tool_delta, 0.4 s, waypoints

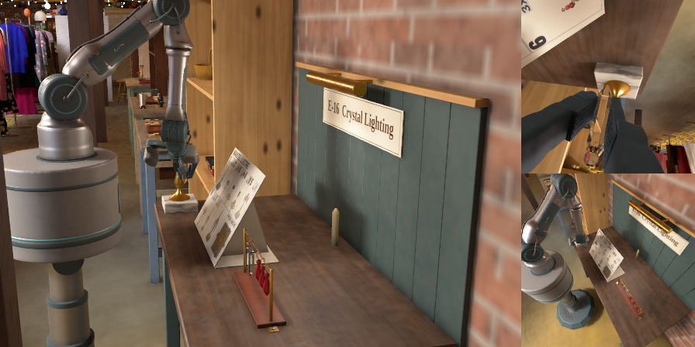R -270 505 2027, -1 73 69, -100 -3 2, 15. Base. Camera 681, 0 24 97, 100 0 0

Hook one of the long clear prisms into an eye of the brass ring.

R446547545489499490495 B500500500
